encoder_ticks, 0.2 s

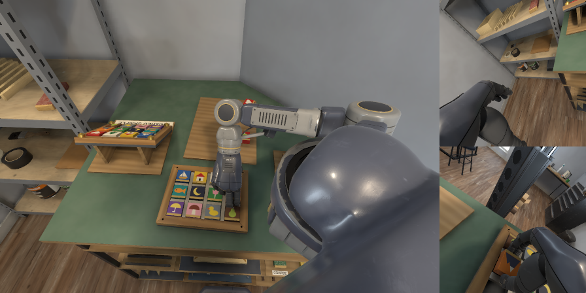R joints 80 77 -101 105 109 -95 -104, 276 -280 48, -3 -3 -100, -67 75 0, 38, tips 15 19 124, 24 72 125, 7 72 125, -10 42 56, -22 41 51. L joints 88 63 -54 126 69 -99 20, 374 341 204, 0 0 -100, -100 0 0, 96, tips 15 12 123, 21 -106 124, 4 -106 125, -13 -107 122, -28 -104 102. Torso joints 582. Base. Head -43 49. Camera 90 -53 590, 48 -45 -76, -68 -73 0
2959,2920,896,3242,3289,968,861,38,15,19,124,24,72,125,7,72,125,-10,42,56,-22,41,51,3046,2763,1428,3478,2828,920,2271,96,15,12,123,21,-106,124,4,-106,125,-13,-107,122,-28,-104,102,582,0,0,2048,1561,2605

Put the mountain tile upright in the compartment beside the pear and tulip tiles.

2959,2915,889,3239,3281,972,857,23,17,31,122,23,65,124,6,65,124,-11,42,56,-21,41,51,3046,2763,1428,3478,2828,920,2270,96,15,12,123,21,-106,124,4,-106,125,-13,-107,122,-28,-104,102,582,0,0,2048,1563,2605
